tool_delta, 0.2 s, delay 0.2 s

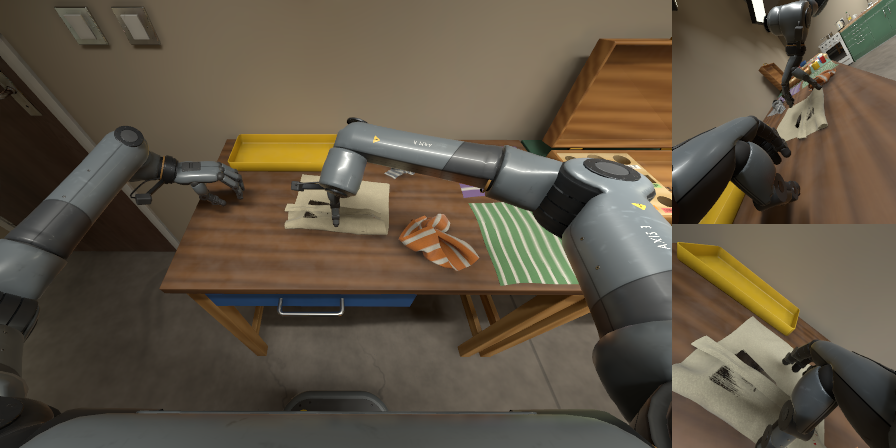R 7 503 460, 0 100 0, 11 0 99, 96, tips 17 -12 122, 29 106 123, 6 107 124, -18 107 121. L -284 498 480, 32 94 9, -89 33 -32, 35, tips 17 -21 123, 26 -72 125, 6 -73 125, -15 -73 121. Base. Head 0 52. Camera 1416, 0 79 62, 100 0 0

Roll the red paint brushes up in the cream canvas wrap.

R504498509495501501500t500500500i500500500m500500500r499500500 L502507512511505518501t500500500i500500500m500500500r500500500 B500500500 E501500
